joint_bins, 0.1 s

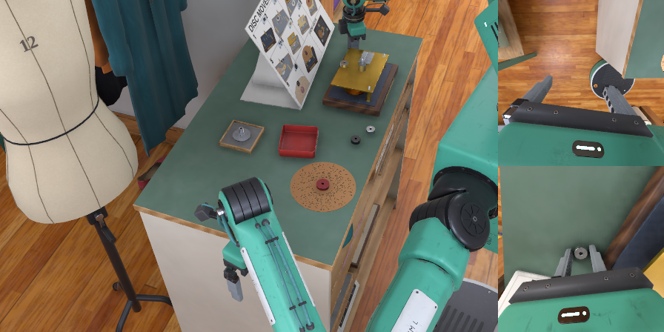R joints 103 56 -121 81 -79 72 -21, 642 -457 14, -1 0 -100, -68 73 1, 34. L joints -51 84 79 125 104 -115 33, 348 487 224, 0 0 -100, 0 -100 0, 110. Torso joints 608. Base. Camera -75 965 1209, 44 -52 -73, -82 -57 -9

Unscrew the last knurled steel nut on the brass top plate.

129 128 129 128 128 130 128 78 128 128 128 128 128 128 128 255 128 128 128 128
